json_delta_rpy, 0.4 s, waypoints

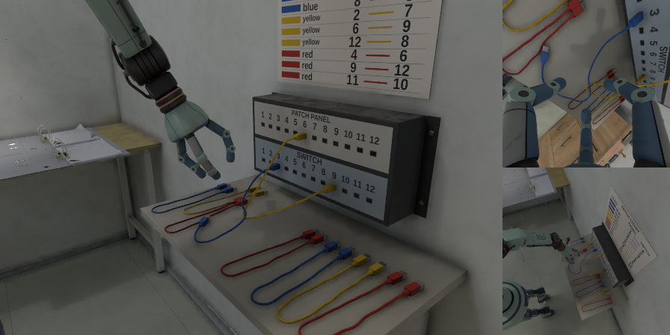R 494 108 157, 40 -27 -88, 36 -83 42, 62, tips 0 -43 147, 33 19 147, -32 19 147. Base. Camera 126 -531 414, 55 76 -34, 80 -59 -3

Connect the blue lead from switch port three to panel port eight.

{"arm": {"position": {"x": -9.8, "y": 27.0, "z": -5.0}, "rotation": {"roll": -6.2, "pitch": -8.2, "yaw": 6.3}, "grip": 0.19, "thumb": {"thumb_x": 0.0, "thumb_y": 19.4, "thumb_z": 0.0}, "index": {"index_x": -14.3, "index_y": -8.9, "index_z": 0.0}, "middle": {"middle_x": 14.3, "middle_y": -7.8, "middle_z": 0.0}}, "base": {"forward": 0.1, "left": 0.0, "turn_left": 0.0}}
